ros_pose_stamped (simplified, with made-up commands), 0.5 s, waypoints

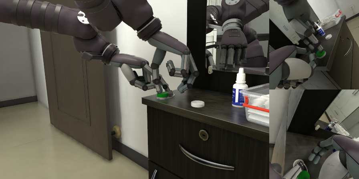R 678 -408 651, 2 1 -100, 59 -80 1, 42, tips 11 10 140, 24 67 141, 6 67 141, -9 32 70, -23 32 62. L 685 -318 610, 9 -31 -95, -34 88 -32, 0, tips 35 -88 105, 28 -117 140, 5 -31 67, -9 -29 61, -21 -31 56. Camera 93 -680 789, 81 54 -21, 55 -84 -4
right_pose: {position: {x: 0.6775, y: -0.4078, z: 0.6512}, orientation: {x: 0.950, y: 0.313, z: 0.012, w: 0.000}}
right_gripper: {position: 0.0417}
right_thumb: {thumb_x: 0.0106, thumb_y: 0.0101, thumb_z: 0.1397}
right_index: {index_x: 0.0238, index_y: 0.0666, index_z: 0.1408}
right_middle: {middle_x: 0.0059, middle_y: 0.0670, middle_z: 0.1407}
right_ring: {ring_x: -0.0089, ring_y: 0.0318, ring_z: 0.0699}
right_little: {little_x: -0.0225, little_y: 0.0320, little_z: 0.0624}
left_pose: {position: {x: 0.6848, y: -0.3179, z: 0.6102}, orientation: {x: -0.176, y: 0.971, z: -0.163, w: 0.018}}
left_gripper: {position: 0.0000}
left_thumb: {thumb_x: 0.0350, thumb_y: -0.0883, thumb_z: 0.1055}
left_index: {index_x: 0.0281, index_y: -0.1173, index_z: 0.1400}
left_middle: {middle_x: 0.0054, middle_y: -0.0313, middle_z: 0.0673}
left_ring: {ring_x: -0.0091, ring_y: -0.0291, ring_z: 0.0611}
left_little: {little_x: -0.0211, little_y: -0.0309, little_z: 0.0558}

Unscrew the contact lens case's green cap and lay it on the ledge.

right_pose: {position: {x: 0.6780, y: -0.4081, z: 0.6431}, orientation: {x: 0.951, y: 0.308, z: 0.013, w: 0.006}}
right_gripper: {position: 0.0321}
right_thumb: {thumb_x: 0.0174, thumb_y: 0.0202, thumb_z: 0.1399}
right_index: {index_x: 0.0246, index_y: 0.0663, index_z: 0.1408}
right_ring: {ring_x: -0.0089, ring_y: 0.0324, ring_z: 0.0696}
right_little: {little_x: -0.0225, little_y: 0.0320, little_z: 0.0625}
left_pose: {position: {x: 0.6886, y: -0.3097, z: 0.6022}, orientation: {x: -0.137, y: 0.983, z: -0.124, w: -0.013}}
left_thumb: {thumb_x: 0.0349, thumb_y: -0.0885, thumb_z: 0.1053}
left_index: {index_x: 0.0255, index_y: -0.0884, index_z: 0.1466}
left_middle: {middle_x: 0.0054, middle_y: -0.0313, middle_z: 0.0672}
left_ring: {ring_x: -0.0092, ring_y: -0.0291, ring_z: 0.0610}
